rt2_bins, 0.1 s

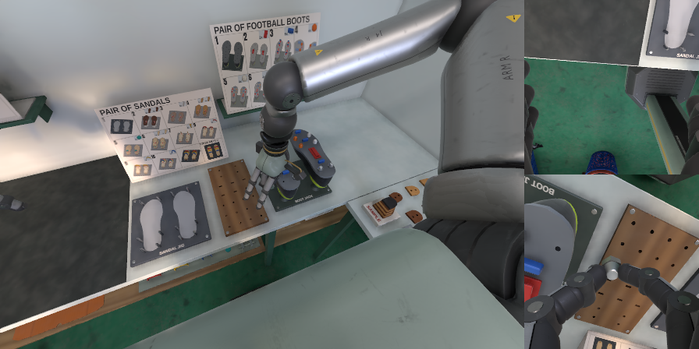R 422 -172 177, 1 1 -100, -48 88 1, 7, tips 0 -13 145, 23 85 142, 0 12 146, -23 88 141. L 453 425 333, 0 0 -100, 0 -100 0, 126, tips 0 76 145, 23 -74 147, 0 -74 147, -23 -74 147. Base. Head -21 53. Camera 123 -25 661, 56 -22 -80, -36 -93 0

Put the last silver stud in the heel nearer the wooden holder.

0 132 116 126 127 128 139 255 128 128 128 128 128 128 128 129 128 128 128 128 128 127 128 128 128 128 0 128 128 128 128 128 128 128 128 128 128 128 128 128 128 128 128 128
